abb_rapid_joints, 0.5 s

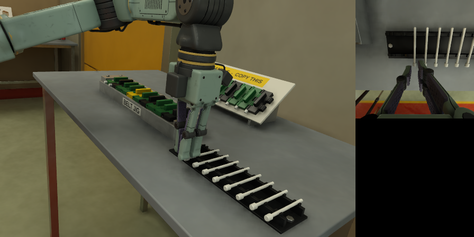R joints -3 109 85 99 71 92 -96, 557 -378 49, 0 0 -100, -1 -100 0, 16. Torso joints 586. Base. Camera 243 -734 269, 59 73 -34, 80 -60 11
MoveAbsJ [-3.0,108.8,85.3,98.9,70.7,91.5,-96.5], vmax, fine, tool0;
g_MoveTo 15.5;
Set_torso [585.5];
Set_base [0.0,0.0,0.0];

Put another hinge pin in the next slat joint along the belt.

MoveAbsJ [-3.0,107.8,86.7,99.9,72.0,90.1,-96.9], vmax, fine, tool0;
Set_base [0.2,0.0,0.0];
